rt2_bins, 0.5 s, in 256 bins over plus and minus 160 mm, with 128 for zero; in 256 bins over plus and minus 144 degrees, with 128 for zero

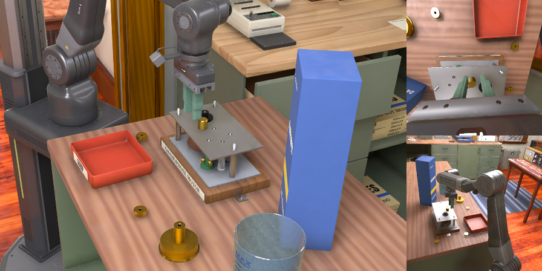R 584 -80 154, 0 0 -100, -93 37 0, 29. Base. Camera 1363 -1047 850, -52 68 -52, 78 63 3

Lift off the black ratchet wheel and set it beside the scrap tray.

0 121 168 126 128 128 128 187 128 128 128
